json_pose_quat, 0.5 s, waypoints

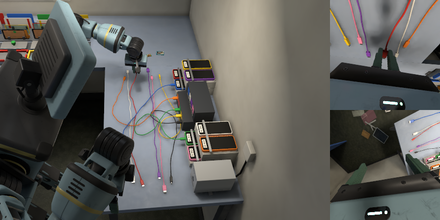R 419 -249 382, 0 0 -100, 0 100 0, 110. L 357 619 60, 0 26 -97, -100 -2 0, 15. Base. Camera 523 -656 1184, 1 67 -74, 100 7 7
{"right": {"position": [0.419, -0.249, 0.382], "rotation": [0.001, -0.001, 1.000, 0.001], "gripper": 0.110}, "left": {"position": [0.357, 0.619, 0.060], "rotation": [0.093, -0.707, 0.695, 0.094], "gripper": 0.015}, "base": [0.000, 0.000, 0.000]}

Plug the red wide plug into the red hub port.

{"right": {"position": [0.420, -0.249, 0.382]}, "left": {"position": [0.438, 0.528, 0.088], "rotation": [0.114, -0.479, 0.868, 0.066], "gripper": 0.000}}
